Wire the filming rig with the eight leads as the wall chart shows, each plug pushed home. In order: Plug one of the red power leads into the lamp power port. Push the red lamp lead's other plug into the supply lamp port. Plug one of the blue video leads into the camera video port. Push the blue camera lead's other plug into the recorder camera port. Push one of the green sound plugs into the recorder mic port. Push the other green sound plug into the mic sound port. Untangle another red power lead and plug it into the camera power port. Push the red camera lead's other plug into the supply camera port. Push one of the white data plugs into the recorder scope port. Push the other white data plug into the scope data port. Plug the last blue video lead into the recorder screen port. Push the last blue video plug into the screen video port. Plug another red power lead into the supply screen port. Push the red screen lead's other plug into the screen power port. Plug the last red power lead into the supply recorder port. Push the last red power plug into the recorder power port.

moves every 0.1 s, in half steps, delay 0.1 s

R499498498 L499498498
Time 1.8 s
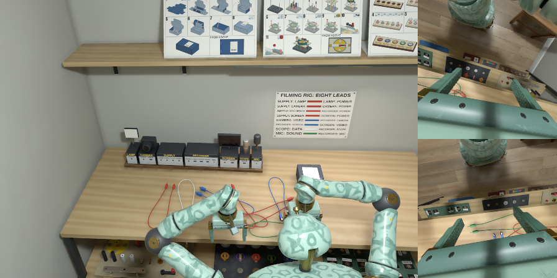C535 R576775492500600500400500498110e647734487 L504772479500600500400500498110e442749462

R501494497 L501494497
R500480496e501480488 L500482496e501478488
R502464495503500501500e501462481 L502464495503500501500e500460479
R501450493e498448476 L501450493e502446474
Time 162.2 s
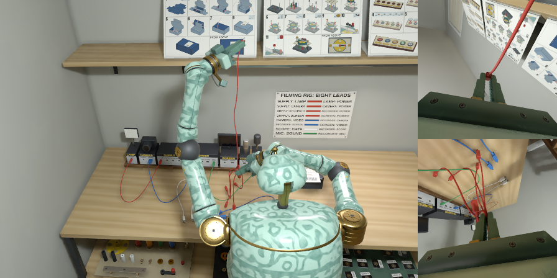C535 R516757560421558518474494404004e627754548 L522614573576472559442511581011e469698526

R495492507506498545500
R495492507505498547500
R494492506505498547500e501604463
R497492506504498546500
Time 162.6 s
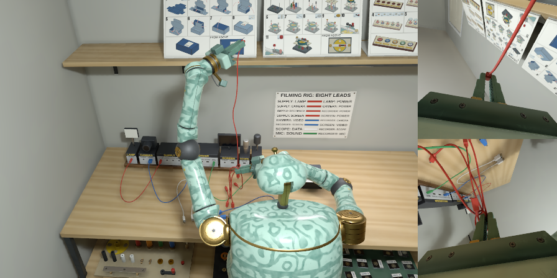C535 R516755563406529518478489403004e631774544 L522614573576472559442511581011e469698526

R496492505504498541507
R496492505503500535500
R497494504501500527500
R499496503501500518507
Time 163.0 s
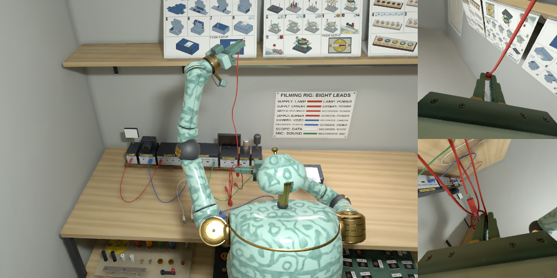C535 R515753564402500518482486403005e630790536 L522614573576472559442511581011e469698525

hold
hold
hold
hold
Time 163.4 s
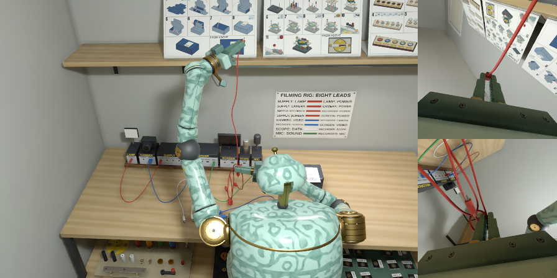C535 R515753565402492518483484403005e629794534 L522614573576472559442511581011e469698526

hold
hold
hold
hold
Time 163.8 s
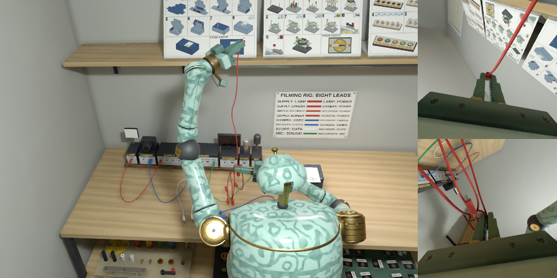C535 R515753565402492518483484403005e629793534 L522614573576472559442511581011e469698526

hold
hold
hold
hold
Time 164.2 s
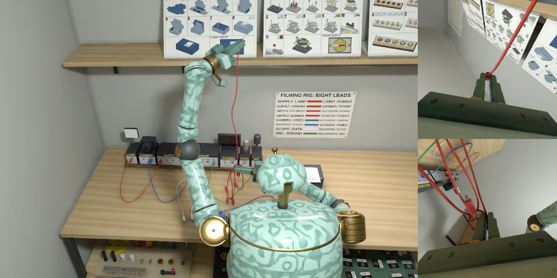C535 R515753565402492518483484403005e629793534 L522614573576472559442511581011e469698526

hold
hold
hold
hold
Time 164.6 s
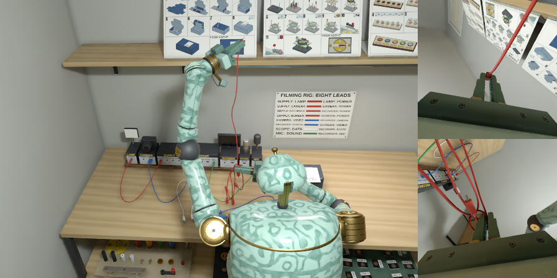C535 R515753565402492518483484403005e629793534 L522614573576472559442511581011e469698526

L501498497
R500500496 L501494497
R502500495 L501492497
R502500495 L501488497
R502500495 L501486497
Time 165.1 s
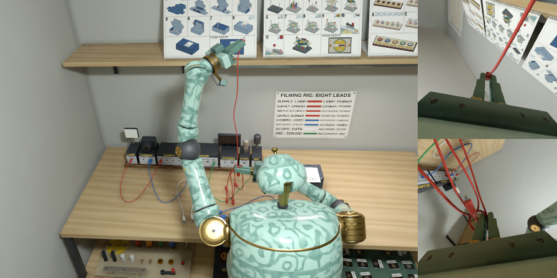C535 R515753564402492518483484403005e629794534 L522613573576472559442511581011e470698525

L501486497
R501502497 L501488497
L499488498
R501502497 L499486498
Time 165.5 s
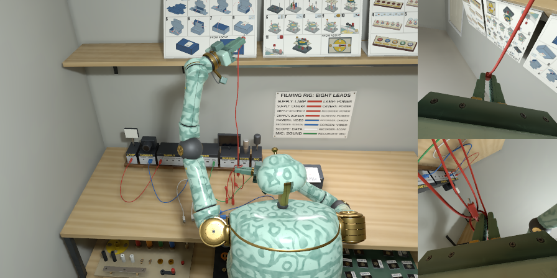C535 R516753564402492518483484403005e629794534 L522610573576472558442511581011e472695523

R501502497 L501486497
R501502497 L501486497
L501486497
R499500498 L499502498
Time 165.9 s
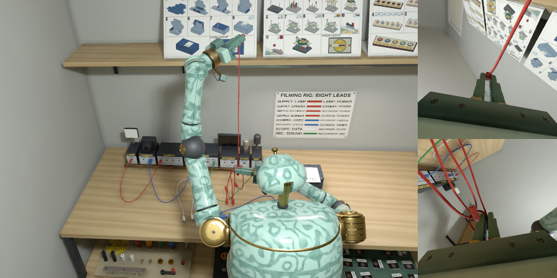C535 R516754564402492518483485403005e629795533 L522608573576472558442511581011e475692521

L501504497
hold
hold
hold
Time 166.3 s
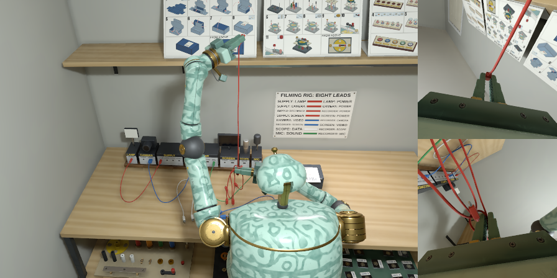C535 R516754564402492518483485403005e629795533 L522608573576472559442511581011e474693522

hold
R500500500
hold
hold
hold
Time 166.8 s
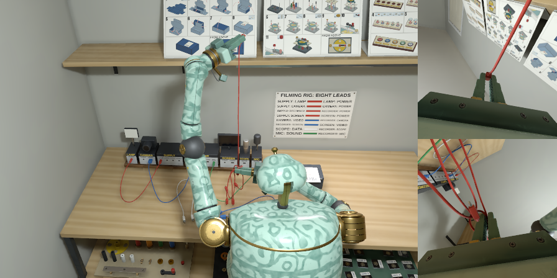C535 R516754564402492518483484403005e629794533 L522608573576472559442511581011e474693522

hold
hold
hold
hold
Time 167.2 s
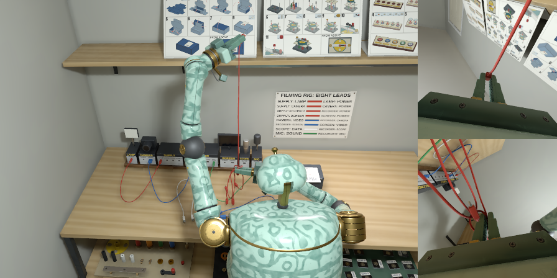C535 R516754564402492518483485403005e629794533 L522608573576472559442511581011e474693522

hold
R501500497500500500507
hold
hold
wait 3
